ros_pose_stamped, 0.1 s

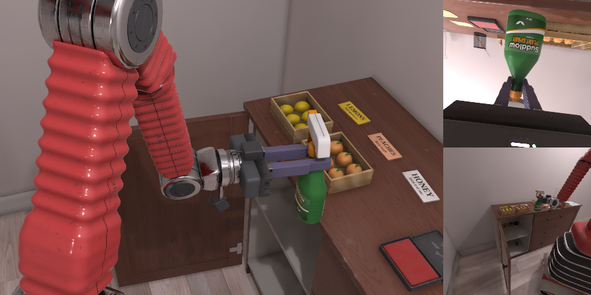R 526 -189 551, 62 -78 -5, 78 62 0, 28. Camera -203 -334 1190, 68 33 -65, 44 -90 0
pose: {position: {x: 0.5263, y: -0.1893, z: 0.5513}, orientation: {x: 0.316, y: 0.652, z: -0.300, w: 0.621}}
gripper: {position: 0.0277}

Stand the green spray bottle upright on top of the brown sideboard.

pose: {position: {x: 0.5534, y: -0.2420, z: 0.5494}, orientation: {x: 0.327, y: 0.646, z: -0.311, w: 0.616}}
gripper: {position: 0.0011}
